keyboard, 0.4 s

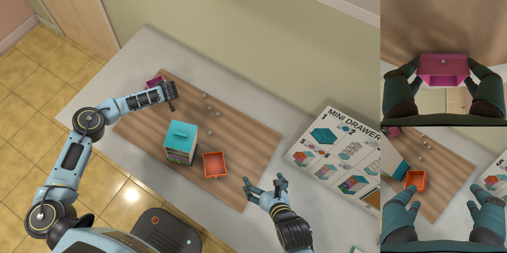R 238 817 118, -7 73 68, 99 -1 11, 97, tips 18 -57 131, 19 56 131, -19 56 131, -19 -57 131. L -140 976 551, -25 85 46, -88 0 -47, 79, tips 19 47 131, 19 -48 132, -19 -48 131, -19 47 132. Base. Camera 1855, 0 93 36, 100 0 0

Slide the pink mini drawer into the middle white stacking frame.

L> a1 r27 s8 e1 x15
